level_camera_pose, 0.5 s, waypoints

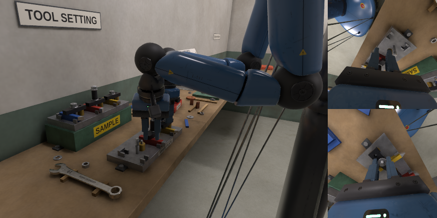R 17 303 761, 0 100 0, 55 0 -83, 24. L -28 275 563, 1 98 21, -100 0 3, 22. Base. Camera 375, 1 33 94, 100 -3 0
R504576440500600500555500417024 L493569391501598521400500503022 B500500500

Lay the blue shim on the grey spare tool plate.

R504575440500600500555500417039
